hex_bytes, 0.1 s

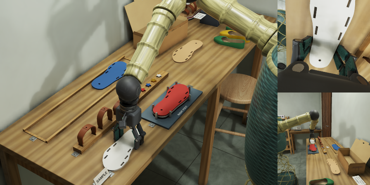R -35 1065 1198, -1 100 0, -84 0 55, 80. Base. Camera 1080, 0 58 82, 100 0 0

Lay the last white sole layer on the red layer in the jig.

8008008008008008004C6800800800
